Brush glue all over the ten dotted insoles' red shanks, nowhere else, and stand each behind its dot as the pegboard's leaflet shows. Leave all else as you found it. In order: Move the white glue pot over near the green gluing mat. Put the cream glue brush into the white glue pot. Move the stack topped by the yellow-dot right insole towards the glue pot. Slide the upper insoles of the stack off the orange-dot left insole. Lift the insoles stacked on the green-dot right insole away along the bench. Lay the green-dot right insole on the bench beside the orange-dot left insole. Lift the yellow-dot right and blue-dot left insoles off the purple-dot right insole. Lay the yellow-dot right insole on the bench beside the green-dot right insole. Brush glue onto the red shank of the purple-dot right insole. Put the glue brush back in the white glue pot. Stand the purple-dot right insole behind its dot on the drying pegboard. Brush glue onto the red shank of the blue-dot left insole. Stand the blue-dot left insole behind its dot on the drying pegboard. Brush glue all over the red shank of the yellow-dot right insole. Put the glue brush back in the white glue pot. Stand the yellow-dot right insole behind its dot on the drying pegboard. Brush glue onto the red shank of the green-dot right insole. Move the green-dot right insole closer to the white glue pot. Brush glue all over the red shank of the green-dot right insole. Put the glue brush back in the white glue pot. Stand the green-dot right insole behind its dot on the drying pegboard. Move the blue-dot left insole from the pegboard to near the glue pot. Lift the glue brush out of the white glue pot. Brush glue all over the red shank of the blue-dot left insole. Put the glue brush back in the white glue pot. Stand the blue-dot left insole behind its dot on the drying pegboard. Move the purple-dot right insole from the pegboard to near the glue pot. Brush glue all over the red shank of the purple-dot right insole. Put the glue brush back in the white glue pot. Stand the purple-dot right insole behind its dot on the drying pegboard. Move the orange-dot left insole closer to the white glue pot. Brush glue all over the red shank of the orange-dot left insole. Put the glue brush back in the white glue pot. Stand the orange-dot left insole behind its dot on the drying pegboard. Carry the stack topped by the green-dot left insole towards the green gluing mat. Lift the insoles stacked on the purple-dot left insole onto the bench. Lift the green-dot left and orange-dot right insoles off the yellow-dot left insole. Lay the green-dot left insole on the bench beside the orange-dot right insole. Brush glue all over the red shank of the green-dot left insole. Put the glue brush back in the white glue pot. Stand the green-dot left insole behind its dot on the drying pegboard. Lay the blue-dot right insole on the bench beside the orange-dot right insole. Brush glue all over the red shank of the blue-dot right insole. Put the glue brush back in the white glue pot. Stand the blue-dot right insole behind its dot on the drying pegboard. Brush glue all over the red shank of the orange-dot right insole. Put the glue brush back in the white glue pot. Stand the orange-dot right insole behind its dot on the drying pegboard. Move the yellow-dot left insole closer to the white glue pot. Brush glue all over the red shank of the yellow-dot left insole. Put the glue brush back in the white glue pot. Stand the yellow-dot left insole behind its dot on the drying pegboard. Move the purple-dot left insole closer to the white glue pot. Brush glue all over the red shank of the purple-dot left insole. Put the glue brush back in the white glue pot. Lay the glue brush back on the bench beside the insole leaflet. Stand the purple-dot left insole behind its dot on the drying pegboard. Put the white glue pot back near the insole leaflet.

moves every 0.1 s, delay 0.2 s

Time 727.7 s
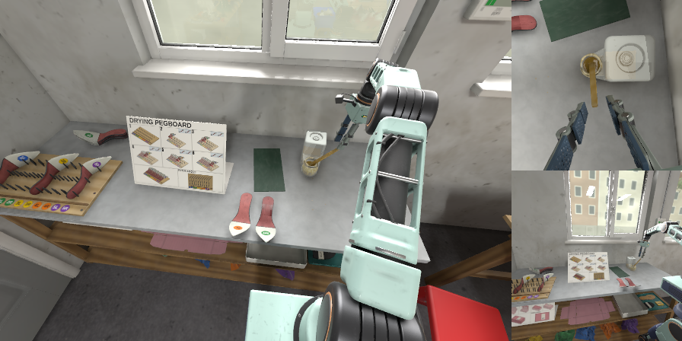C549 R590647413484599499501501600036e570559333 E506549

R497518500
R497516500
R498513500
R499507501
